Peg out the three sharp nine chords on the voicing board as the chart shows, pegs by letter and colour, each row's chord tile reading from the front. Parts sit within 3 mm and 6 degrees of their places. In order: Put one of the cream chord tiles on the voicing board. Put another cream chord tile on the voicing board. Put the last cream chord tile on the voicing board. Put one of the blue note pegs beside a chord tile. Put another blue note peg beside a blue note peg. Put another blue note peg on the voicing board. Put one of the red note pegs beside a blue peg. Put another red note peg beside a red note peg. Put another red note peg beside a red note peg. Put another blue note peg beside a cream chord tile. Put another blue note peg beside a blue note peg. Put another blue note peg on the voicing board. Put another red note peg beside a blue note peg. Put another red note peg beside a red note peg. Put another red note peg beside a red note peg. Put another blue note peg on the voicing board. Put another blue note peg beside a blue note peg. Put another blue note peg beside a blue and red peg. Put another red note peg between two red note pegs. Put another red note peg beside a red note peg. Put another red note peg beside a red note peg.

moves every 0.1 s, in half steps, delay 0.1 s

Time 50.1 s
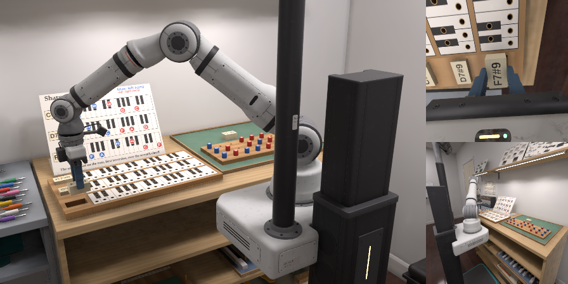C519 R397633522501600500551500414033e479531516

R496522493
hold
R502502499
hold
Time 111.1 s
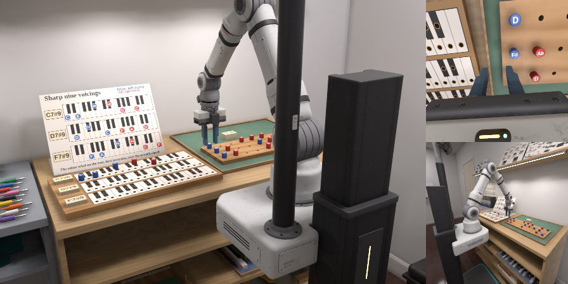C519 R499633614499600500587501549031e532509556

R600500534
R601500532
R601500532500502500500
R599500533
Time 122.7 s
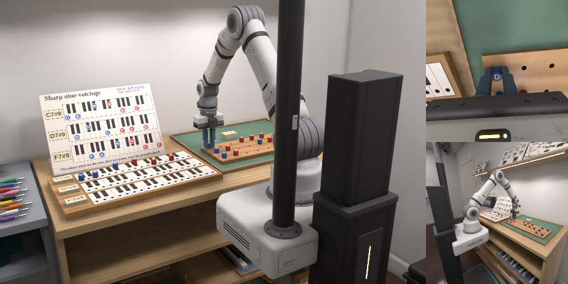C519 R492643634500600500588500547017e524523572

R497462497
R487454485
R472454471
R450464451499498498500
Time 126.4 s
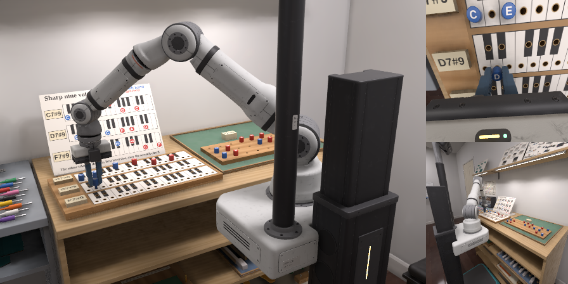C519 R404641544500600500586500551017e480532528

R500516500
R500512500
R502506499
hold
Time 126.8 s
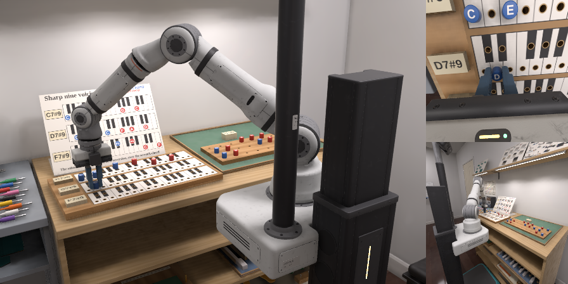C519 R404644544500600500586500551017e479533528

hold
hold
R500500500500500500510
hold
hold
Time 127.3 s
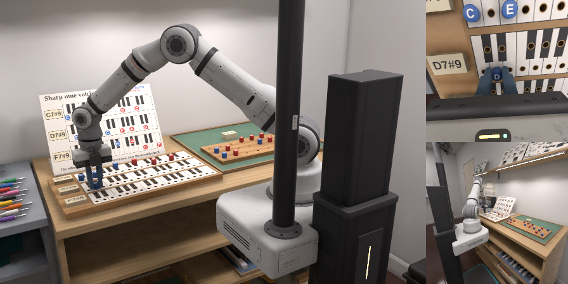C519 R404644544500600500586500551021e479533528

hold
R500496500
R500490500
R500482500
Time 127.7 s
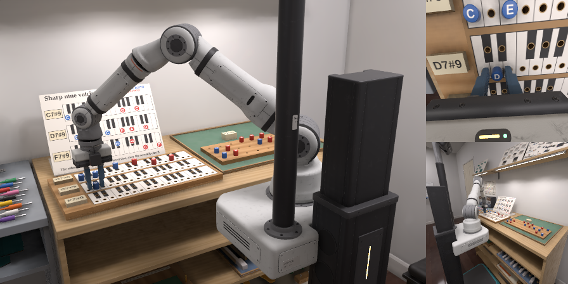C519 R404643544500600500586500551027e479533528

R500472500
R508464504500500500504
R520460515
R542466532
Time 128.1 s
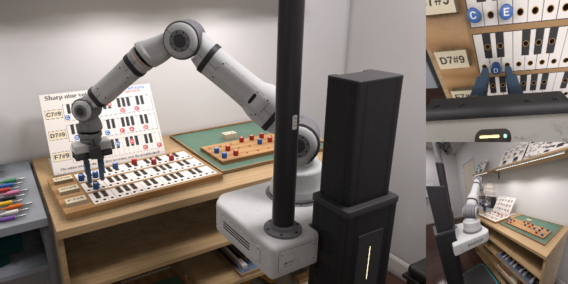C519 R405637545499600500586500551031e481530528

R562476549
R576488559499502498500
R580494564
R582498564500502500500
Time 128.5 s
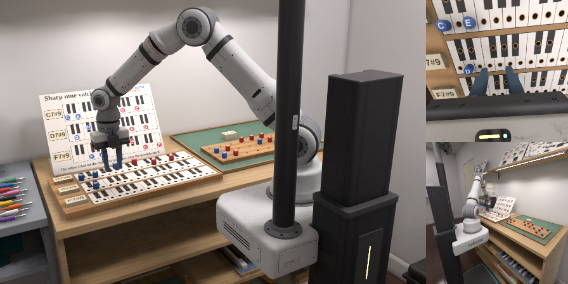C519 R419633556500600500586500551031e490522531

R582500564
R582500564
R579500562
R579498562
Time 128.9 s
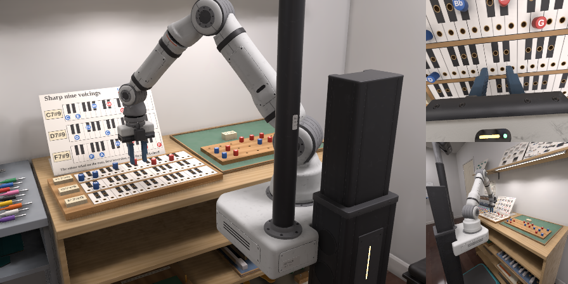C519 R438633572499600500587501550031e502515539

R582498564499502498500
R582500564
R582500564502502499500
R581500562502502499500
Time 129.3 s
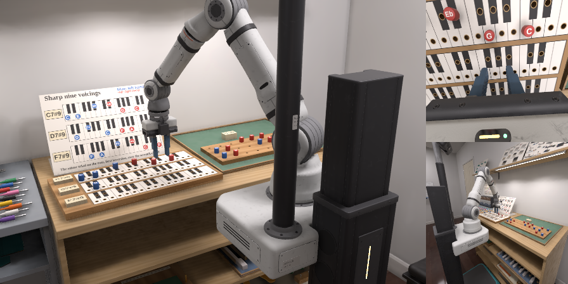C519 R456633586500600500587500549031e511512545

R579498562
R580500564
R582500564
R582500564500502500500
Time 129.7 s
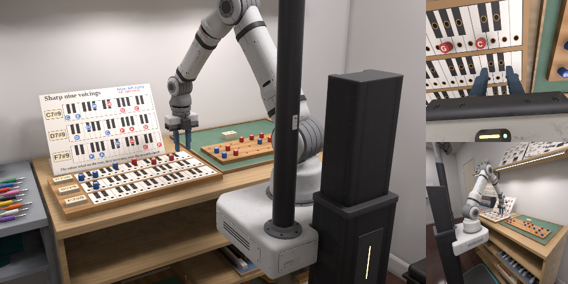C519 R474633600500600500587500549031e520510550

R580498564
R579500562
R576502559
R568508551
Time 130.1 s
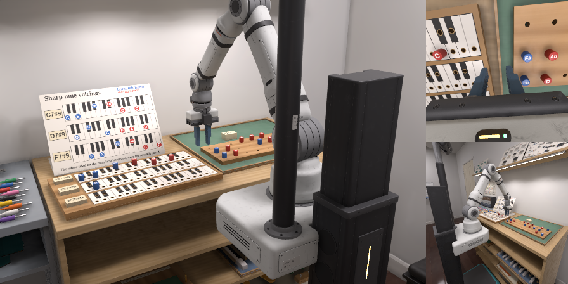C519 R491633614499600500588501548031e527511557

R554514541
R535518529
R517518513
R506514504502502499500
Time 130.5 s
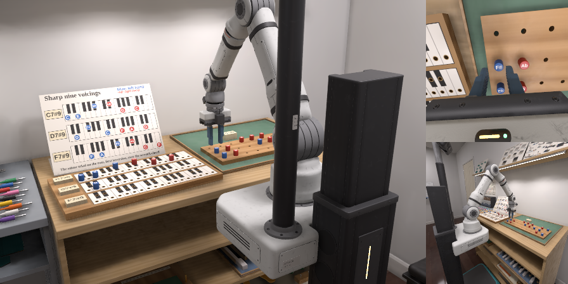C519 R499636620500600500588501548031e530512561

hold
hold
hold
R499508498
R499518498
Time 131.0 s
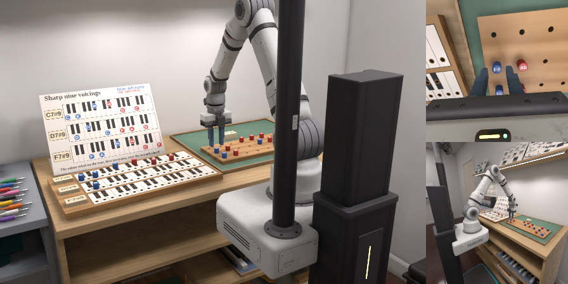C519 R500637621500600500588500547031e530513562

R499524498
R500524500
R500520500
R500514500
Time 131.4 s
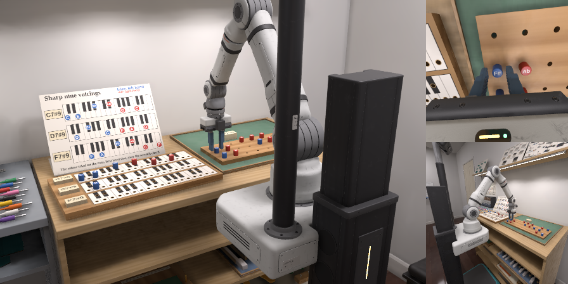C519 R500643620500600500588500547031e528516565

hold
hold
R500500500500500500469
hold
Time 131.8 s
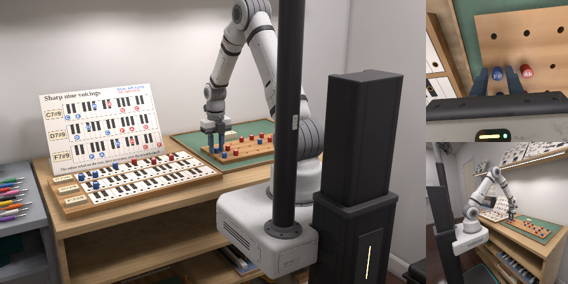C519 R499644620500600500588500547031e528516565

hold
hold
hold
hold
